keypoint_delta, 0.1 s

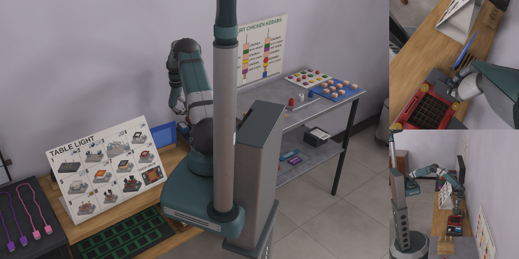R -67 855 1489, 58 80 15, -73 59 -35, 0, tips 15 40 123, 24 52 125, 7 53 124. Base. Camera 1033, -2 54 84, 100 3 0

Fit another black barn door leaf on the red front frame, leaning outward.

R507502504501500499501500499t502512495i498493497m499494497 B500500500
